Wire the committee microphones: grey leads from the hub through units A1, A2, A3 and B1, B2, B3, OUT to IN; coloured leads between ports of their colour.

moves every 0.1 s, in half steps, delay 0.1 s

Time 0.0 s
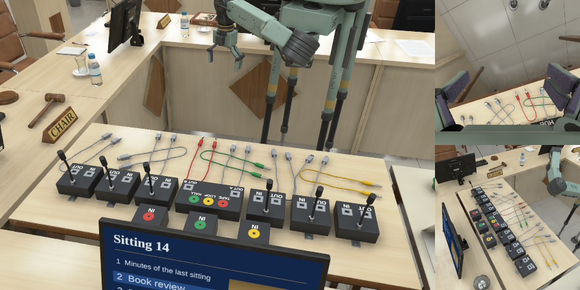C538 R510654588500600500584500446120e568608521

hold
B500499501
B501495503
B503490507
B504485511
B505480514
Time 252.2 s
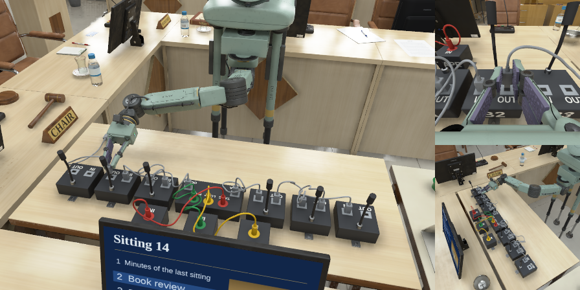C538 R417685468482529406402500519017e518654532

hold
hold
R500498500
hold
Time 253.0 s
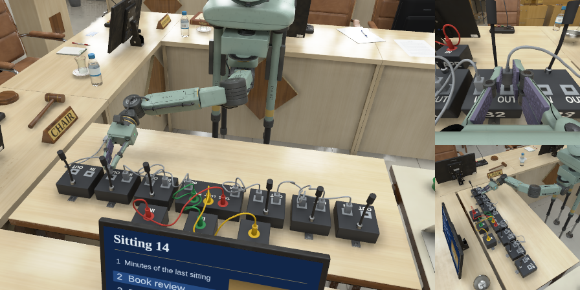C538 R417685469482529406402500519017e518654532

hold
hold
hold
hold
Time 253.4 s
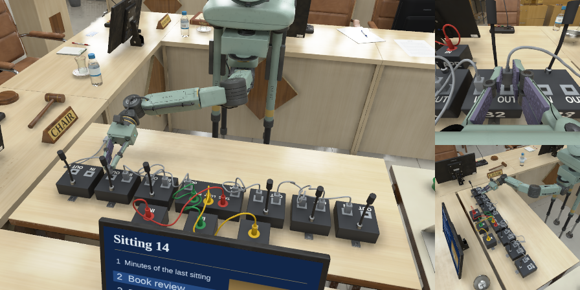C538 R417685469482529406402500519017e518654532

hold
hold
hold
hold
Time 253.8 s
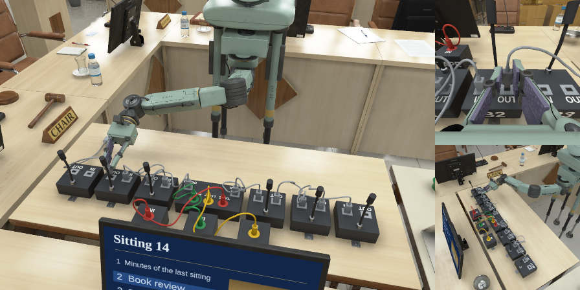C538 R417685469482529406402500519017e518654532

R500504500496500502500
R500508502494500503500
R500510502494500503500
R502510500
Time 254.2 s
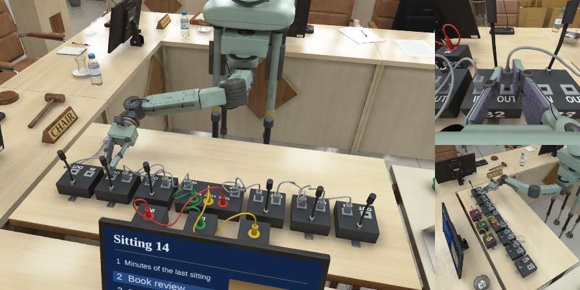C538 R417686469481526405402499519017e518655531

R502512500
R500512498
R500514498
R500518498
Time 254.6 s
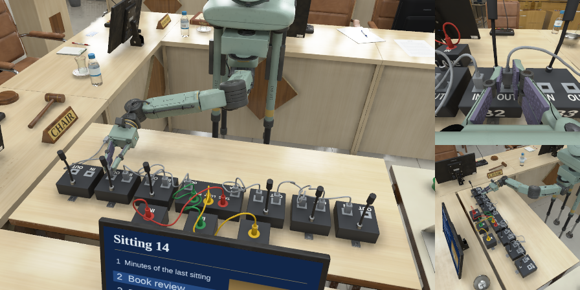C538 R417687469481524405402499519017e518656531

R500524498504500500500
R500526496506500497500
R500522498506500497500
R500528496508500497500
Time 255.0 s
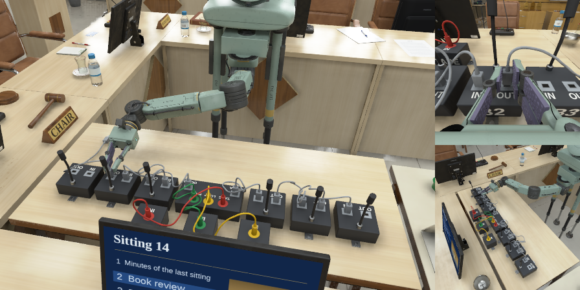C538 R417689469481524405402499519017e517657531

R500532496
R500536496510500499500
R500540496
R500544496512500497500
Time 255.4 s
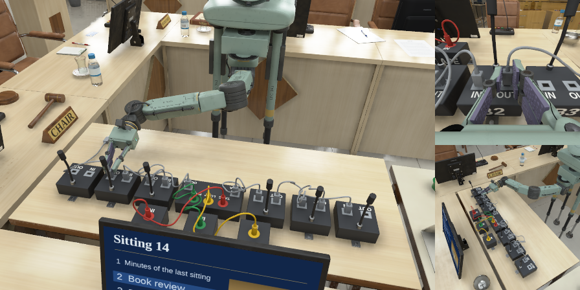C538 R417689469481525405402498519017e517658531

R499546494
R499542492512502497500
R499546492
R498506496500500500500
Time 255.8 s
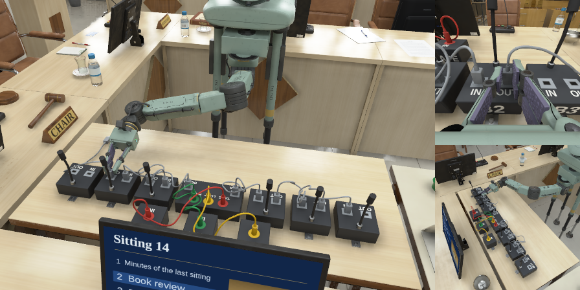C538 R418690469481526405402498519017e517658531

hold
R498506496
hold
hold
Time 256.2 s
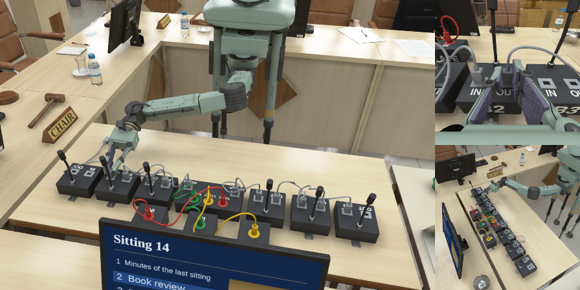C538 R417690469482526405402498519017e517658531

hold
R498508496
R498510496
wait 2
R498504496
R498498496502500500515
hold
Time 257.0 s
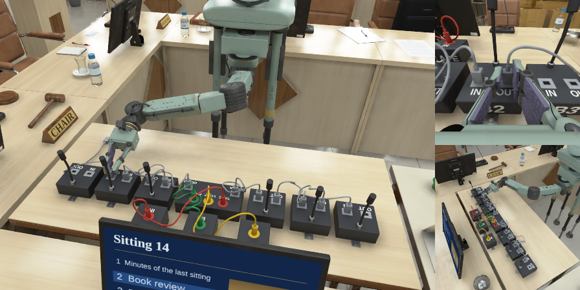C538 R417690469482526405402498518018e517658531

hold
hold
R500500502
R504494518
